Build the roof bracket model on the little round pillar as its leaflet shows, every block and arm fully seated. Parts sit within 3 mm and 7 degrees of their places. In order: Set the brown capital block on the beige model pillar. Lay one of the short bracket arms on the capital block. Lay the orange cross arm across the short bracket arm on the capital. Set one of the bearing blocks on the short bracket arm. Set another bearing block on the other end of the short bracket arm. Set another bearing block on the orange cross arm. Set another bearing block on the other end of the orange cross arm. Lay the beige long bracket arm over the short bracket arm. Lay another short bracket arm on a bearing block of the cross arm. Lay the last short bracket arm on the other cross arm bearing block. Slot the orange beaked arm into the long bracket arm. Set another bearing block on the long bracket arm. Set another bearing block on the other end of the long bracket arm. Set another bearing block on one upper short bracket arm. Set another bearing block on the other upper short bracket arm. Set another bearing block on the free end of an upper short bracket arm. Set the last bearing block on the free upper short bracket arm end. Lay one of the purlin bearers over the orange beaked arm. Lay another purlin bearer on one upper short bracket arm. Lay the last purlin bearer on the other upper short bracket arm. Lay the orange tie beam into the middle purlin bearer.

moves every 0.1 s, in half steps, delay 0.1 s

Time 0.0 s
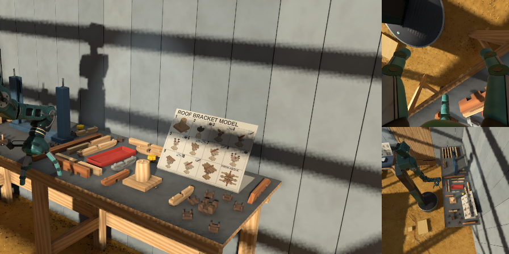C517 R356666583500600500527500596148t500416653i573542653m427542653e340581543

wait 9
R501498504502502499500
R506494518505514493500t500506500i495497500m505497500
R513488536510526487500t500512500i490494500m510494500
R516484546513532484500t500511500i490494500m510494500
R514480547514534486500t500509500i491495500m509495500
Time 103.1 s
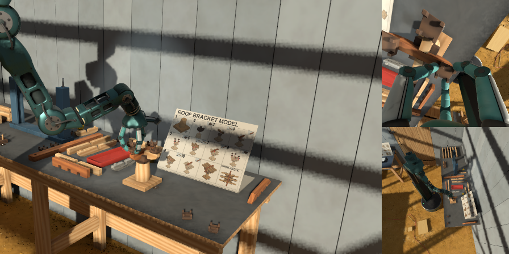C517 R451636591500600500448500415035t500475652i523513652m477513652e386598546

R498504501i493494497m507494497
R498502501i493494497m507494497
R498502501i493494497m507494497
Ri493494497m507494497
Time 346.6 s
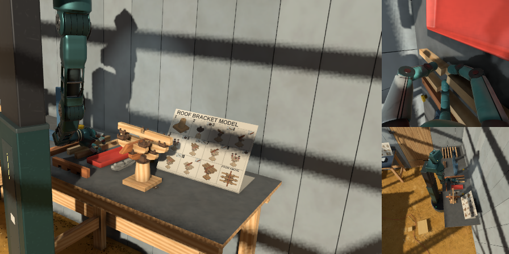C517 R392673688537563568435570470033t500473652i513507650m472516653e385603603

R503498498
R506492495
R506480495
R505464496m499501499
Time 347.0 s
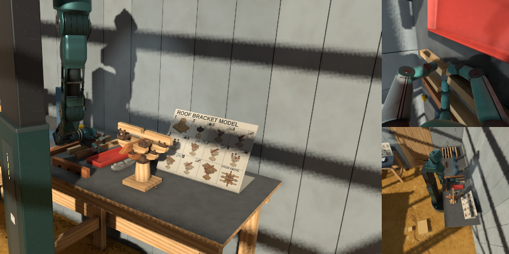C517 R393672688537563568435570470033t500473652i512507650m471516653e386603602

R503446498
R504432502
R511418517
R518416529
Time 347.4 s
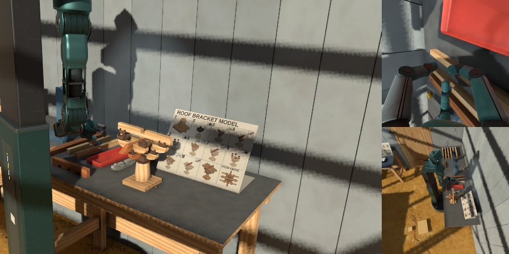C517 R394660688536563568435570470034t500473652i512507650m471517652e391604595

R516442523
R506476511i501500500
hold
R500500500
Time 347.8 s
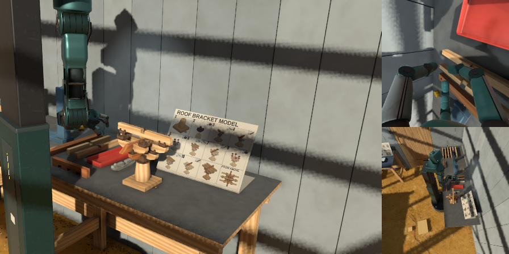C517 R396650692536563568435570470034t500473652i513507650m470517652e393604592

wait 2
R500502500
hold
R500502500
hold
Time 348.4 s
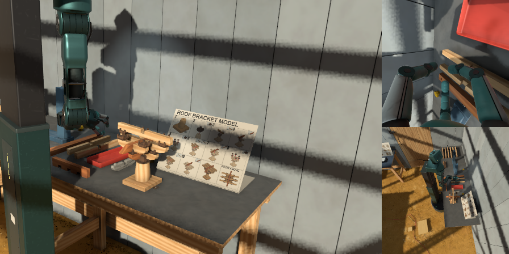C517 R396650692537563568435570470034t500473652i513508650m470517652e393604592

hold
hold
R500460500498504501500t500494500i515509502m501499500
R500418500498506501500i516509502
R500390500497506502500
